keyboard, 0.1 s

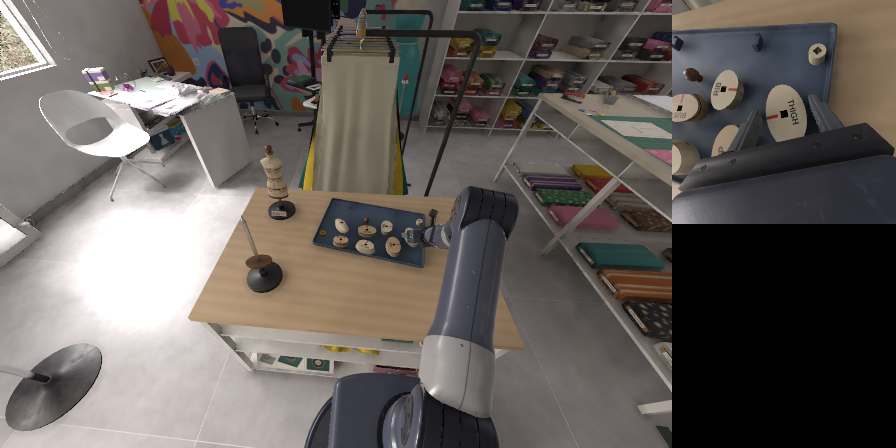R 324 745 671, -10 71 69, 99 1 14, 70. Base. Head 6 45. Camera 1534, 0 71 70, 100 0 0

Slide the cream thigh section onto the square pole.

> f7
